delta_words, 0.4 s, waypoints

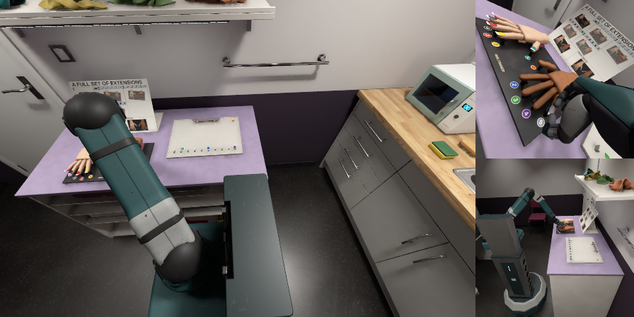R -497 728 540, -5 100 -6, -52 3 85, 9, tips 18 29 107, 18 61 108, 6 43 69. Base. Head -94 52. Camera 781, 0 78 62, 100 0 0

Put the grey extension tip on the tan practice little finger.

R right 4 down 3 away 3 tipaway 1 tipleft 1 close 1t500501500i500498499m500500500 B500500500 E502500
